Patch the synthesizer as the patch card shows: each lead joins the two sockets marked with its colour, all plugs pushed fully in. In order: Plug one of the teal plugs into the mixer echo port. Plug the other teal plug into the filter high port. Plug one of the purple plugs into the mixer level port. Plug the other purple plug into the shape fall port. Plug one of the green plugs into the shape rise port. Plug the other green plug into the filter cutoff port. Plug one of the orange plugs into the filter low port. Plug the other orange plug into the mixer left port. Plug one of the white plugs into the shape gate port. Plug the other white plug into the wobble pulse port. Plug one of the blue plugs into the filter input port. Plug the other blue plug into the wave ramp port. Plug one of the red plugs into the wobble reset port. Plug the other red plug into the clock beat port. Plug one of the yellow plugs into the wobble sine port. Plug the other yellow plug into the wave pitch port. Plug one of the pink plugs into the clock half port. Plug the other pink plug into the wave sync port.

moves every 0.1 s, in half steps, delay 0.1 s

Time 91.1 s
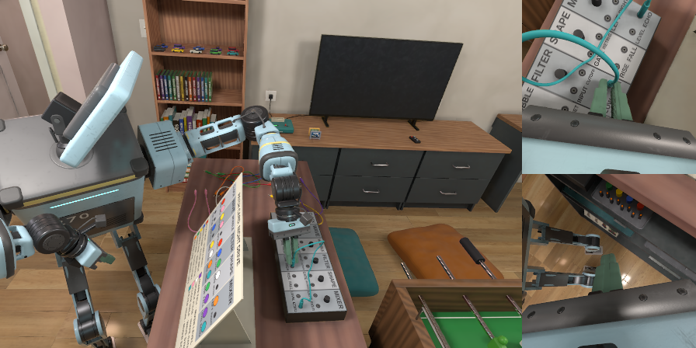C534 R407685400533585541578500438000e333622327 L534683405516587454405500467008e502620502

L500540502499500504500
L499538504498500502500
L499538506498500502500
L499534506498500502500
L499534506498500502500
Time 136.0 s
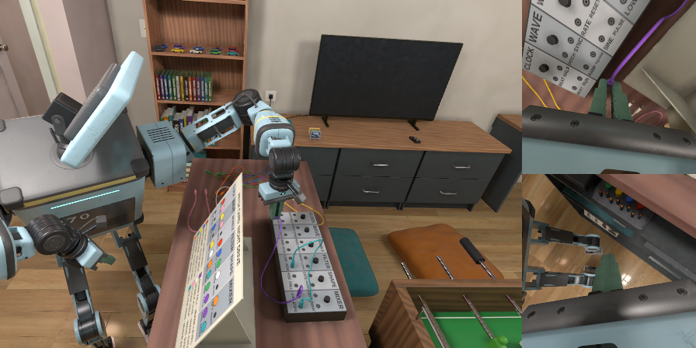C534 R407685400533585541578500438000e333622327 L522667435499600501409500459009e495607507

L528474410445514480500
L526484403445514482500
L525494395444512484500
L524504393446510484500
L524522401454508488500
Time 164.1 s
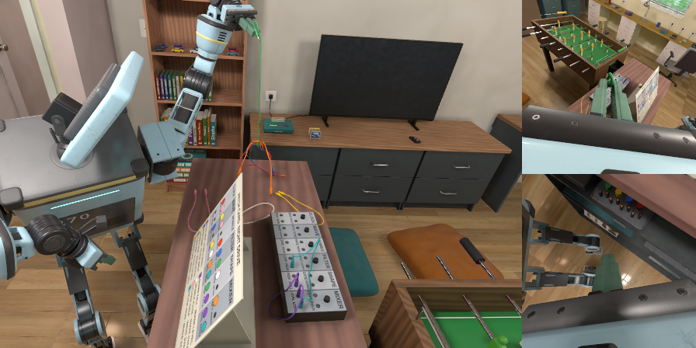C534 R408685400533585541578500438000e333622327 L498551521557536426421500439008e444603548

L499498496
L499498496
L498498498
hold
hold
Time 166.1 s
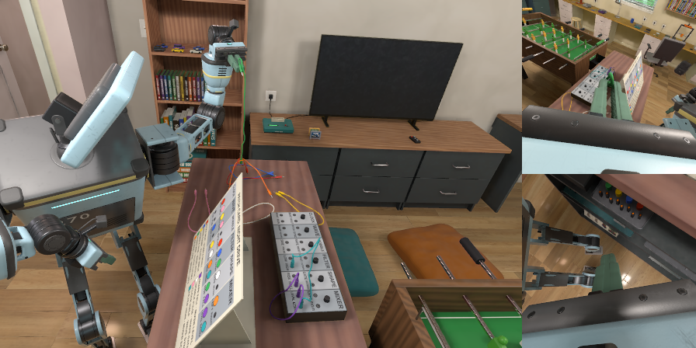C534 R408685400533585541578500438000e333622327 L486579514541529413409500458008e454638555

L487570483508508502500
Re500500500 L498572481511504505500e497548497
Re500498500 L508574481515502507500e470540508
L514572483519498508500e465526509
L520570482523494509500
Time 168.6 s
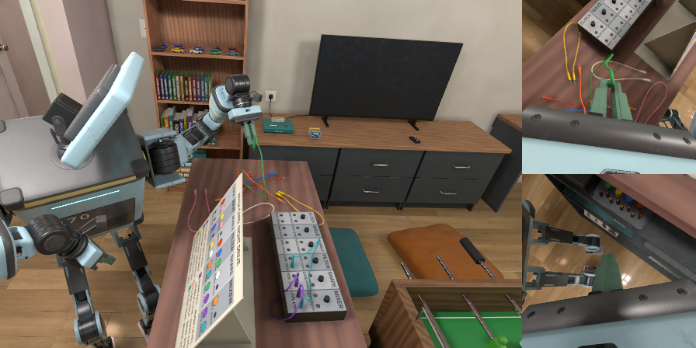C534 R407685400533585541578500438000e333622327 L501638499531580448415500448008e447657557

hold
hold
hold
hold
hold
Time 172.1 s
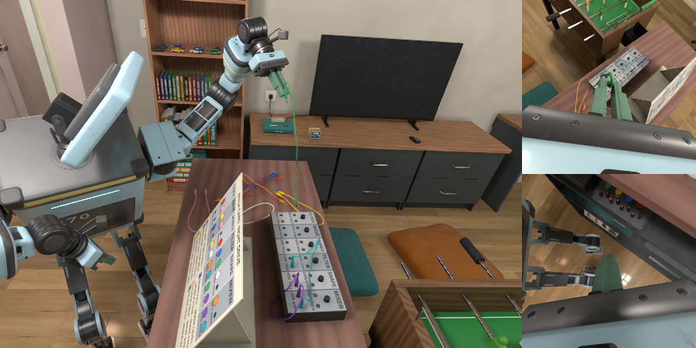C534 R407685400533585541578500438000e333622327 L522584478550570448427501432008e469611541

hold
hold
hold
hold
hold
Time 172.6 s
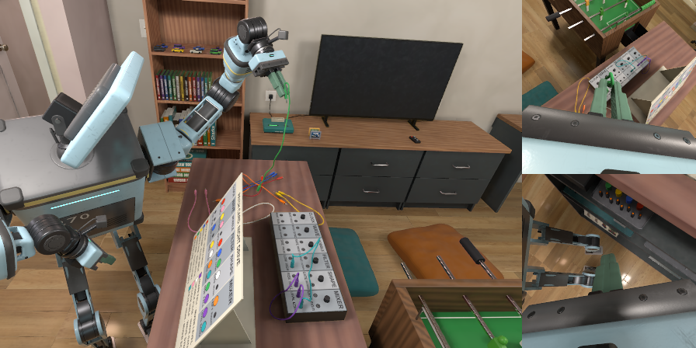C534 R407685400533585541578500438000e333622327 L522584478550570448427501432008e469611541

hold
hold
hold
hold
hold
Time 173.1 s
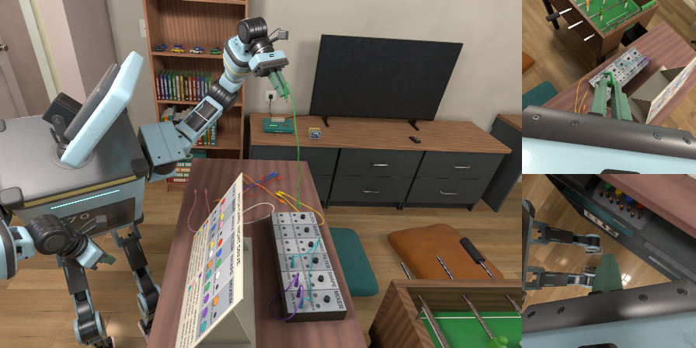C534 R407685400533585541578500438000e333622327 L522584478550570448427501432008e469611541

hold
hold
hold
hold
hold
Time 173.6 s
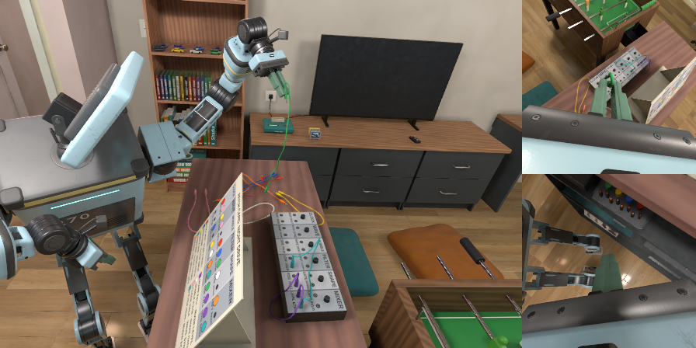C534 R407685400533585541578500438000e333622327 L522584478550570448427501432008e469611541

hold
hold
hold
hold
hold
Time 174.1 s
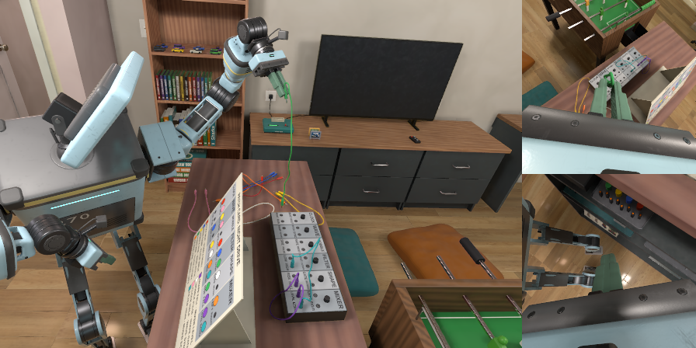C534 R407685400533585541578500438000e333622327 L522584478550570448427501432008e469611541

hold
hold
hold
hold
hold
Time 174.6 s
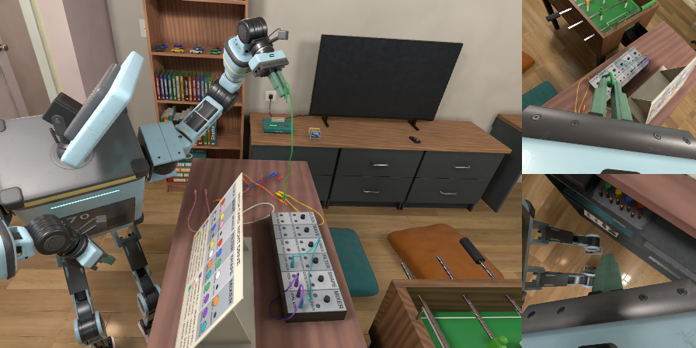C534 R407685400533585541578500438000e333622327 L522584478550570448427501432008e469611541

hold
hold
hold
hold
hold
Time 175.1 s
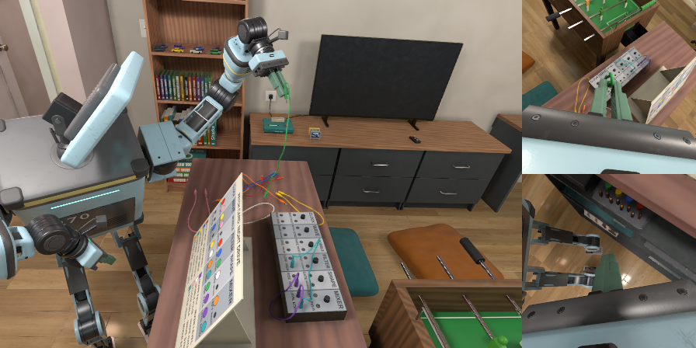C534 R407685400533585541578500438000e333622327 L522584478550570448427501432008e469611541

hold
hold
hold
hold
hold
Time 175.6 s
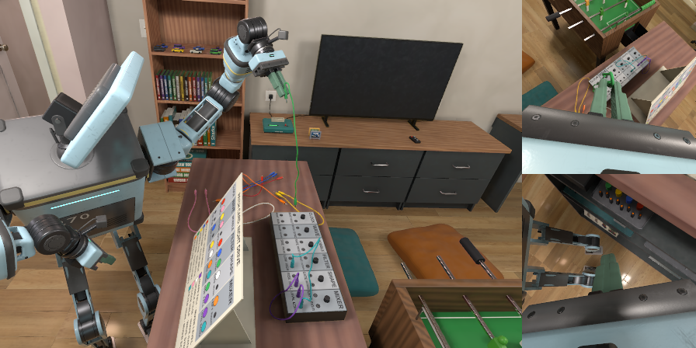C534 R407685400533585541578500438000e333622327 L522584478550570448427501432008e469611541

hold
hold
hold
hold
hold
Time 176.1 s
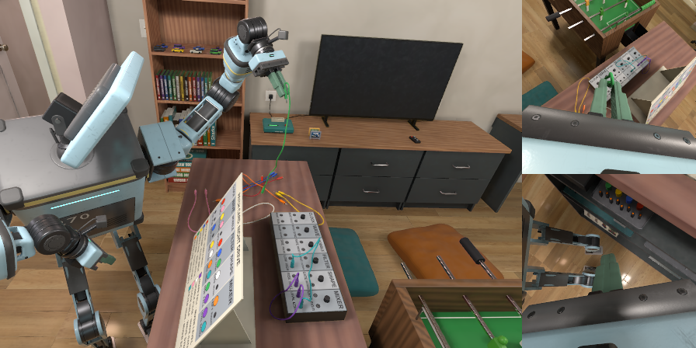C534 R407685400533585541578500438000e333622327 L522584478550570448427501432008e469611541

hold
hold
hold
hold
hold
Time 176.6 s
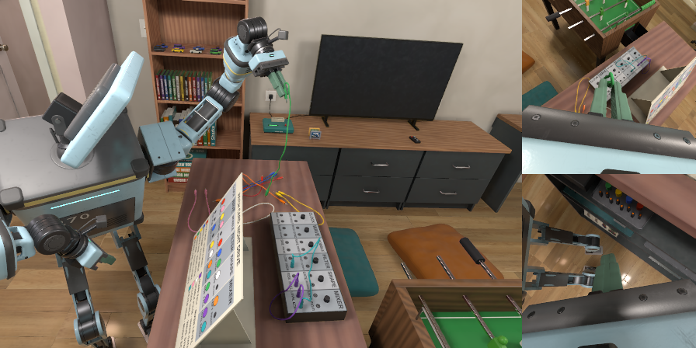C534 R407685400533585541578500438000e333622327 L522584478550570448427501432008e469611541

hold
hold
hold
hold
hold
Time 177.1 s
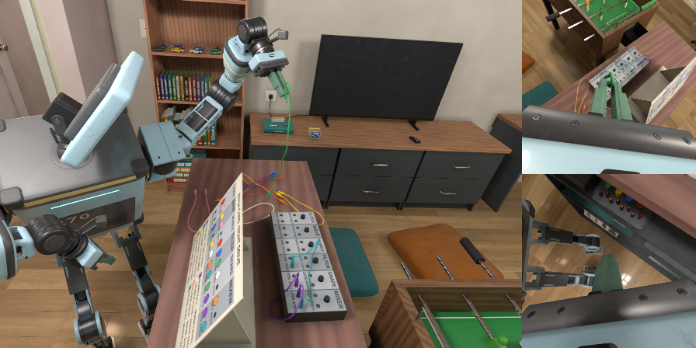C534 R407685400533585541578500438000e333622327 L522584478550570448427501432008e469611541

hold
hold
hold
hold
hold
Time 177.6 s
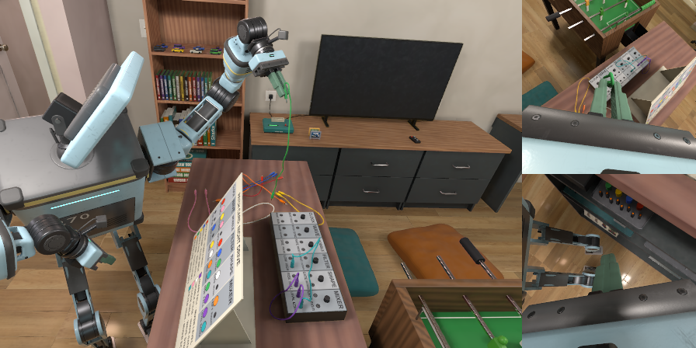C534 R407685400533585541578500438000e333622327 L522584478550570448427501432008e469611541

hold
hold
hold
hold
hold
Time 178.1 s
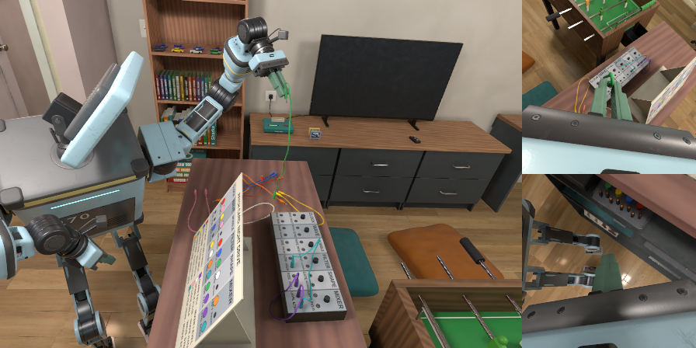C534 R407685400533585541578500438000e333622327 L522584478550570448427501432008e469611541

hold
hold
hold
hold
hold
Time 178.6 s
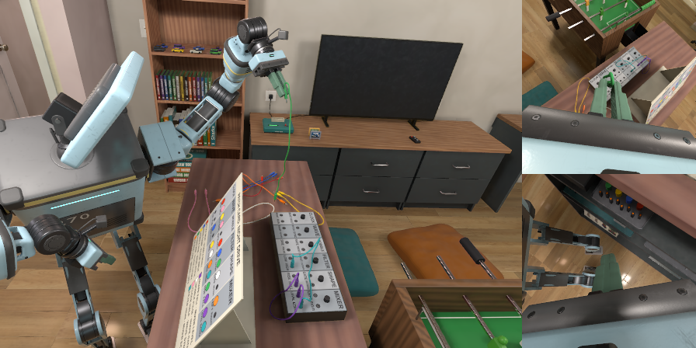C534 R407685400533585541578500438000e333622327 L522584478550570448427501432008e469611541

hold
hold
hold
hold
hold
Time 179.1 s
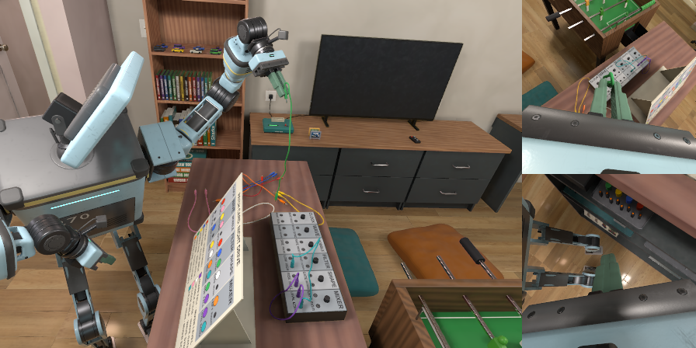C534 R407685400533585541578500438000e333622327 L522584478550570448427501432008e469611541

hold
hold
hold
hold
hold
hold
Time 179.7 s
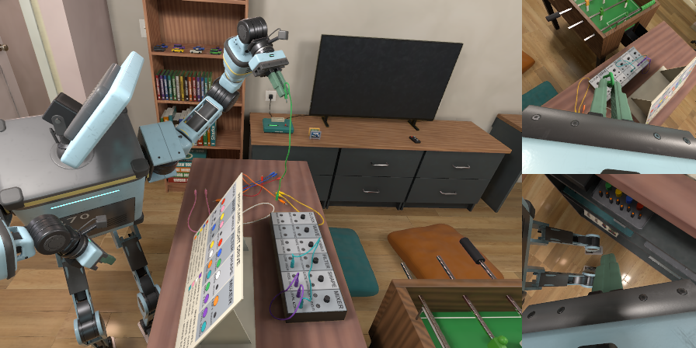C534 R407685400533585541578500438000e333622327 L522584478550570448427501432008e469611541

L491502504500500502500
L481506510
L469508518502500502500
L462510522e473508521
L457512525502500502500e459506526
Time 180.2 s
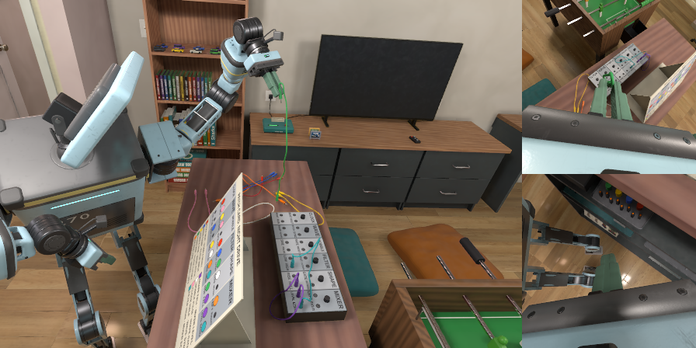C534 R408685400533585541578500438000e333622327 L518586481549570448427500432008e468613542

L453514526e461512526
L454516523503502503500e462510524
L457522517505504505500e460506522
L465530502507508506500e477508513
L474536486508510508500
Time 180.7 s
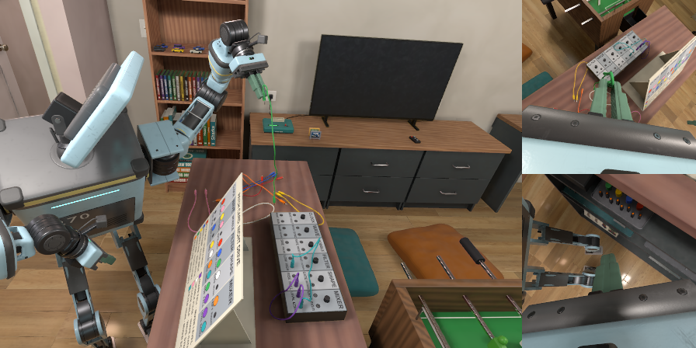C534 R407685400533585541578500438000e333622327 L505591486546573449426500433008e457615549

L490536471508512508500
L504534462508514508500
L512534457509514506500
L512532457507512506500
L511530459507514506500
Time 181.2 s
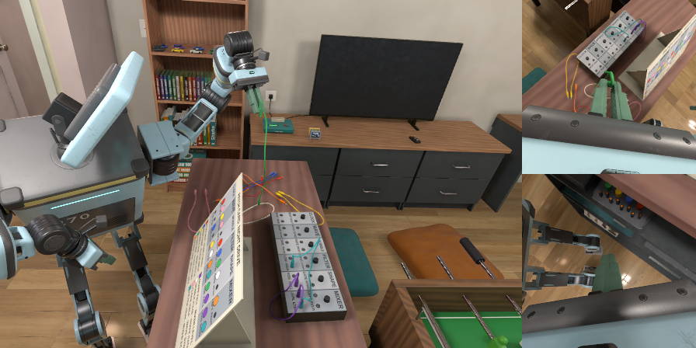C534 R408685400533585541578500438000e333622327 L505601477534580451418500443008e461617548

L511528459507516506500
L513528458507518504500
L515528458507520504500
L515526458509522504500
L515524458509522504500
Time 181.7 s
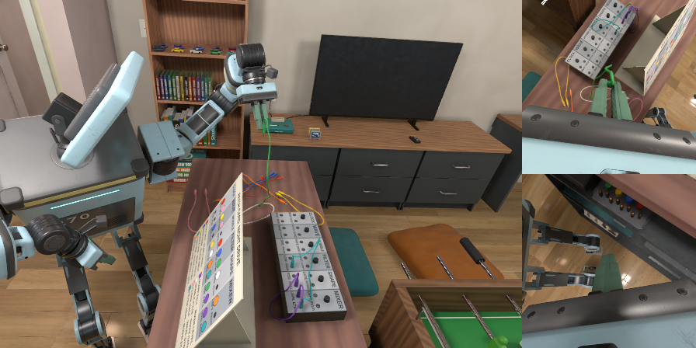C534 R408685400533585541578500438000e333622327 L508609465521585452409499459008e472616541

L515522460507522504500
L514518466506520501500
L510514474506516501500
L508510481504510501500
hold
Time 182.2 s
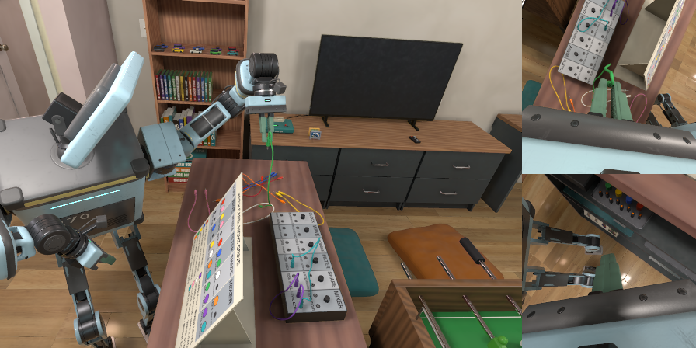C534 R408685400533585541578500438000e333622327 L512614456511589455403499475008e479614535

L500502498500502500500
hold
hold
hold
L503508486502506498500
L507518471502512498500
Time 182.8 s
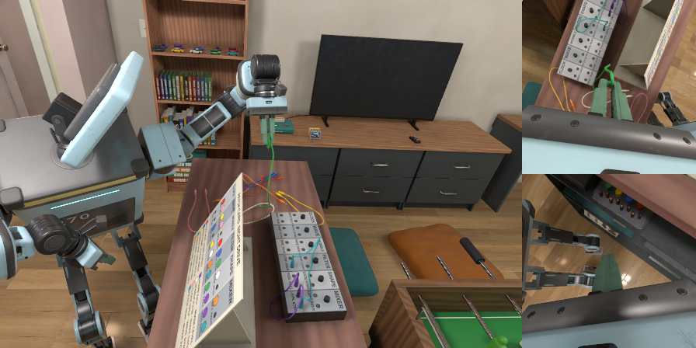C534 R407685400533585541578500438000e333622327 L512614456511589455403499475008e480615534

L510530455502520500500
L513538443502526500500
L514542436504530501500
L515544432504530499500
L515546432502528498500
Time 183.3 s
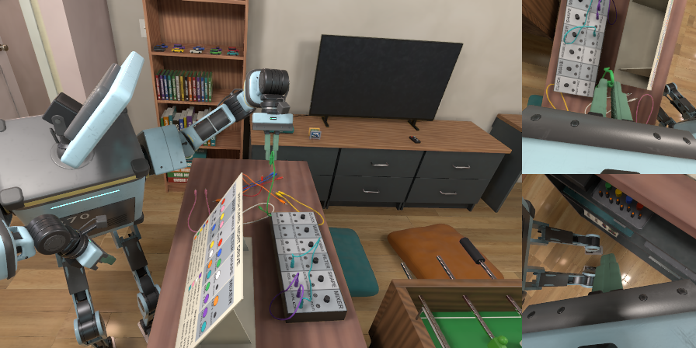C534 R408685400533585541578500438000e333622327 L515624441500590457400500499008e488613524

L515546434502526500500
L514548436500522500500
L514552436498516500500
L514554438496508499500
L514556438496504499500
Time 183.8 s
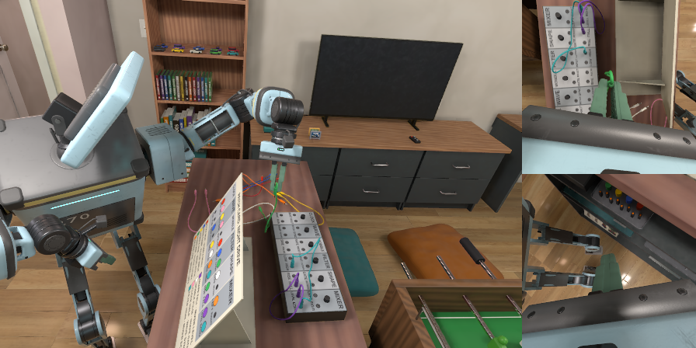C534 R407685400533585541578500438000e333622327 L519637425492591459402500518008e492609515

L513556439494502501500
L513556439
L513556439496498501500e512488456
L513558439494498501500e512492454
L519558443494492501500
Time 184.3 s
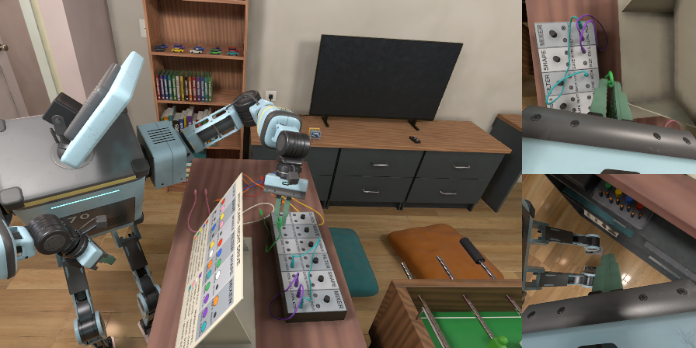C534 R408685400533585541578500438000e333622327 L522653408491590457402500520008e496606503

L524558448494482501500
L532548466494464499500
L538540486494450499500
L537540498494450499500
L534546502496460499500
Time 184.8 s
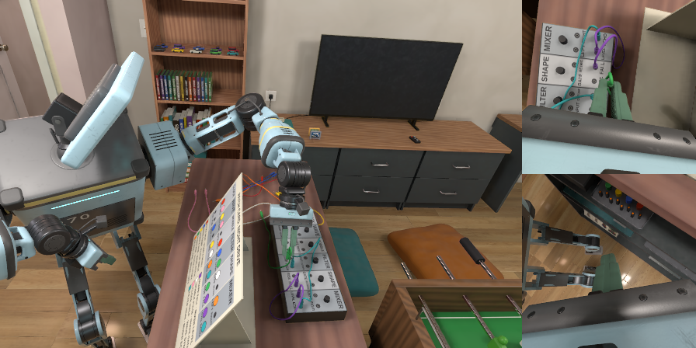C534 R407685400533585541578500438000e333622327 L531669397505587451400500490008e498604494

L524544501500474500500
L516534502500484500500e498488479
L508518500e497490487
L502504500e499498496
hold
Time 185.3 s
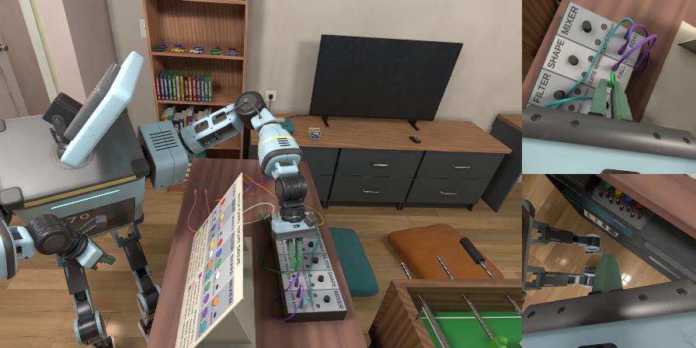C534 R408685400533585541578500438000e333622327 L536678398514586452404500473008e498603490

hold
L500500500502500500500
L498504500504500501500
L498510498506500501500
L498512498506500501500
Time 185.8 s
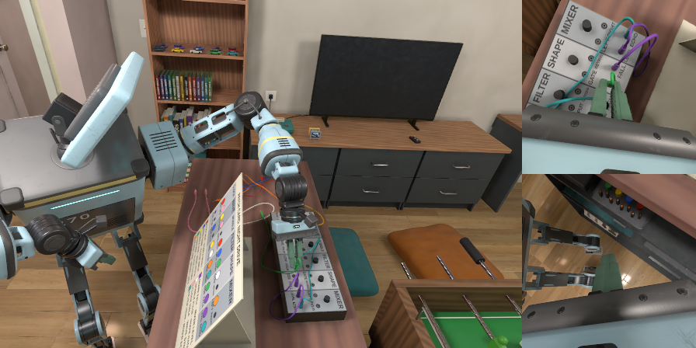C534 R407685400533585541578500438000e333622327 L535678398513588453404500473008e498602488

L498512498504500501500
L498510500
L498510500
L500512500
L500514500
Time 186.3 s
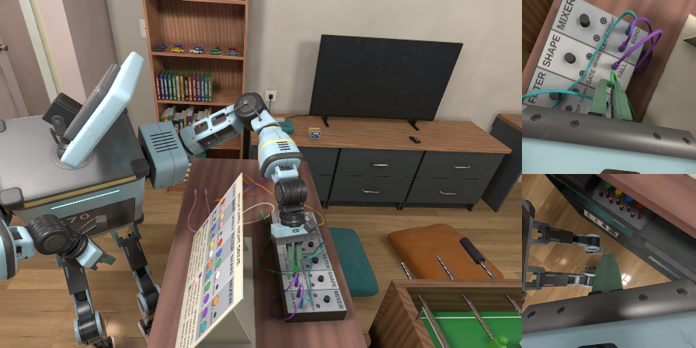C534 R407685400533585541578500438000e333622327 L535681397513589456404500473008e498602487

L500512500
L500516500502500500500
L500518500
L500522500
L500500500
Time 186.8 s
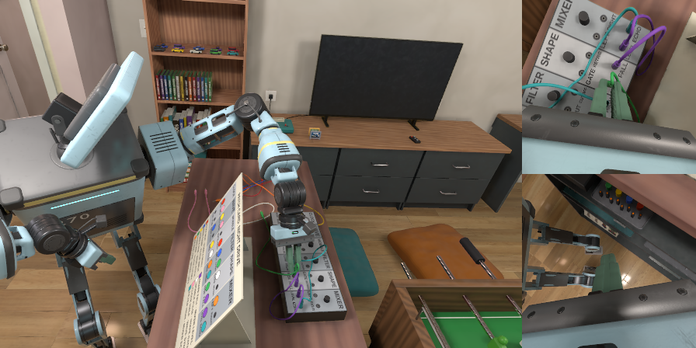C534 R407685400533585541578500438000e333622327 L535682397513589456404501473008e498603486

L500496500
hold
hold
hold
L500496500498500500500
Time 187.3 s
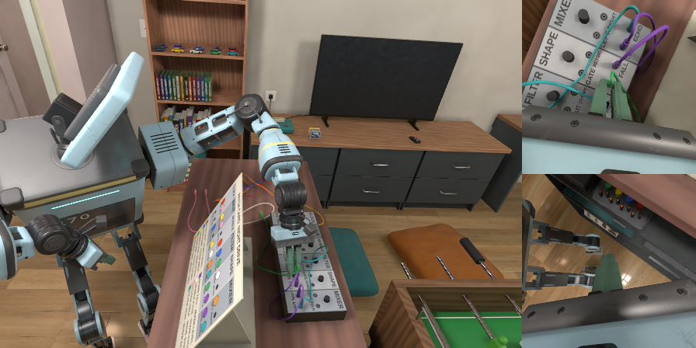C534 R408685400533585541578500438000e333622327 L535683397513589457404500473008e499603486

L500498500
L500500500
L500502500
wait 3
L500510502502500500500
L500518502
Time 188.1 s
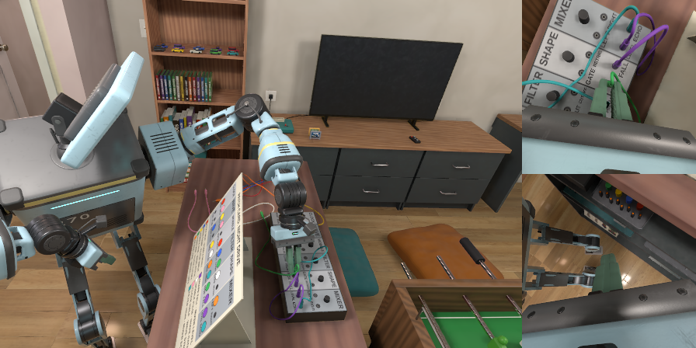C534 R407685400533585541578500438000e333622327 L535683397513589456404500473008e499603486

L499526504504500501500
L501532504
L501532504505500503500
hold
hold
L501536506
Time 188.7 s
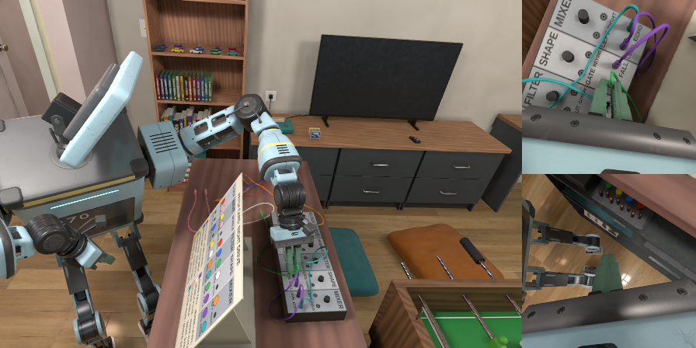C534 R407685400533585541578500438000e333622327 L535683397514589456404501473008e499603486

L501540506503498503500
L500544508502498502500
L500546508
hold
L500542508
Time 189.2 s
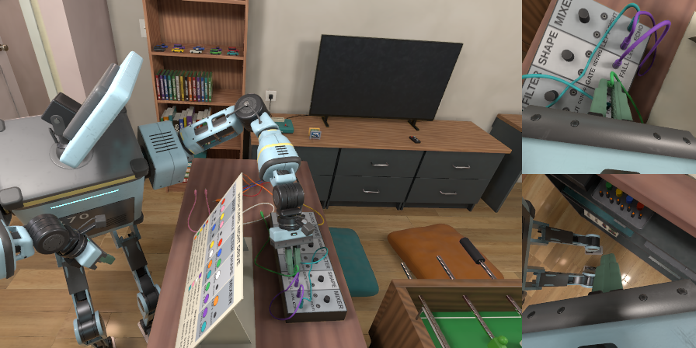C534 R407685400533585541578500438000e333622327 L535684397515587454404501472008e499604487

hold
hold
L500528508
L500516508507500504510
L501512506505500503509
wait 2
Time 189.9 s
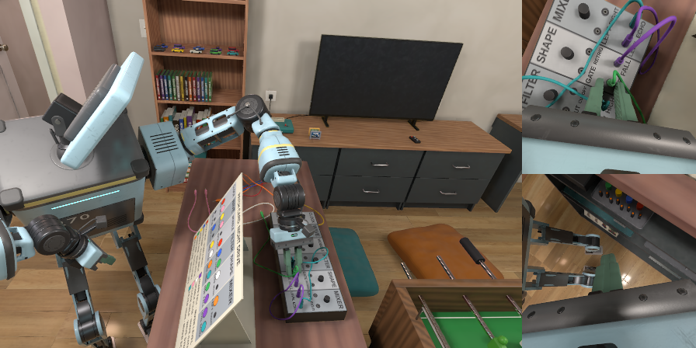C534 R408685400533585541578500438000e333622327 L535685398514588455404501472018e499604487

hold
hold
hold
hold
hold
hold
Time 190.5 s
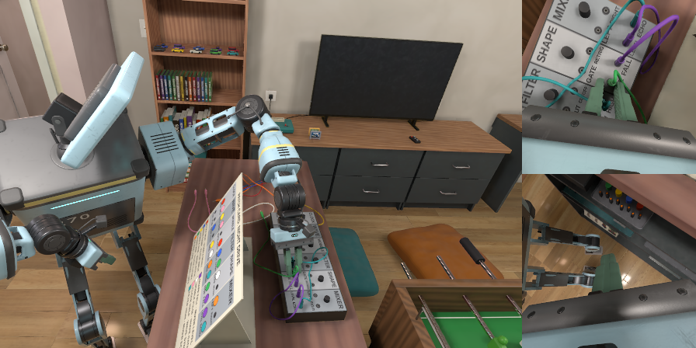C534 R407685400533585541578500438000e333622327 L535685398513589456404501472017e499604487

L496484507503500503500
L495464513507500504500
L494438517513500505500e483470504
L493418521516500503500e477462501
L491416523518500504500e477464503
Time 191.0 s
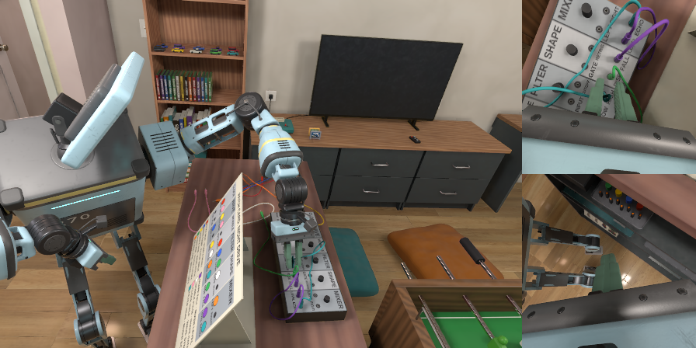C534 R408685400533585541578500438000e333622327 L534676401511592462404500472017e496599488

L493426523515500505500e480472500
L496440518511500505500
L497458512510500502500
L499478506
L500496502502500500500
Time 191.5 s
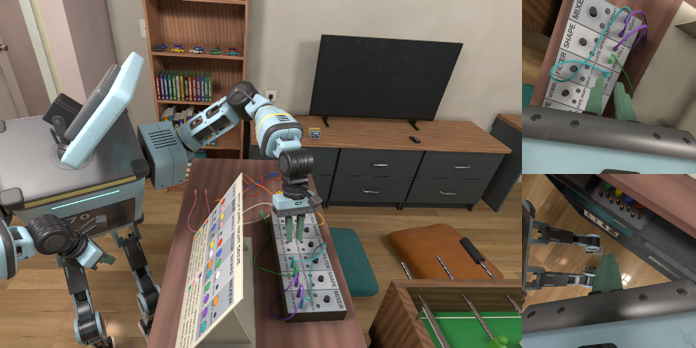C534 R407685400533585541578500438000e333622327 L533659406508596473404500473017e492593488

hold
hold
L494498517508498502523
L487496540515498505500
L479494565523496507500
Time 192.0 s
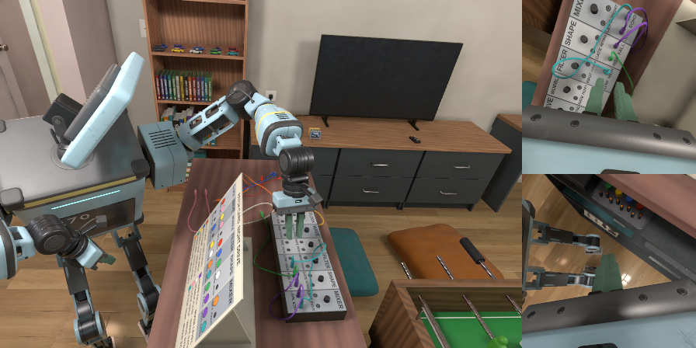C534 R408685400533585541578500438000e333622327 L532659408507597476404500472017e492593488

L475494585533494509500e492496525
L471492594537494510500
L470496598538494513500
L470506600540492515500
L470516598540490515500
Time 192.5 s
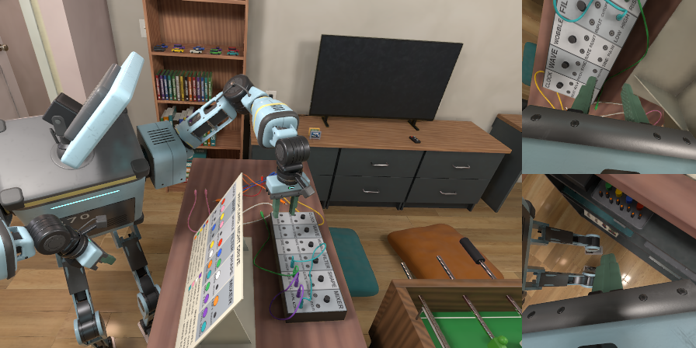C534 R407685400533585541578500438000e333622327 L525657430498600505405500468040e489591494

L471528594538490515500
L472540590538490515500e499500506
L473548584535488516500e502502498
L474552580533488516500
L475556576531488515500
